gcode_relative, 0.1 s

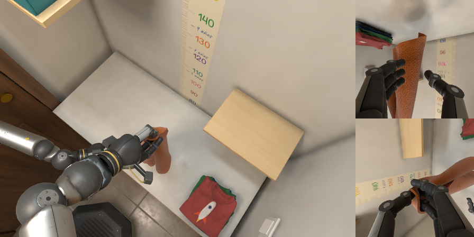R 663 -126 566, 79 -5 -61, -62 -3 -79, 0, tips 0 -5 143, 23 1 144, 0 13 147, -23 3 144. L 595 12 232, 74 -57 -37, 62 78 4, 41, tips 0 30 145, 23 -29 147, 0 -29 147, -23 -29 147. Base. Camera 560 -288 1176, 28 21 -94, 62 -79 1

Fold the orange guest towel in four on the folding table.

G4 P0
